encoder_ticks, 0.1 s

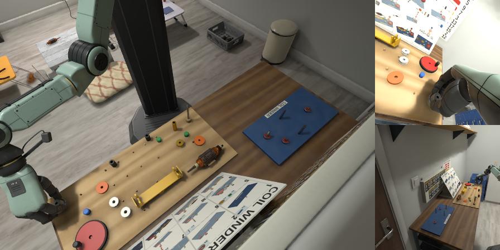R joints 40 36 65 27 -76 -49, 669 -353 44, 0 0 -100, 99 14 0, 15, tips 20 38 149, 30 72 150, 8 74 150, -13 48 78. Torso joints 697. Base. Camera 902 35 673, -54 9 -84, 23 97 -5
2499,2456,2792,2360,1182,1495,15,20,38,149,30,72,150,8,74,150,-13,48,78,697,0,0,2048

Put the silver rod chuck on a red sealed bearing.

2499,2457,2807,2358,1168,1503,0,21,52,145,29,65,148,8,67,147,-13,48,74,697,0,0,2048
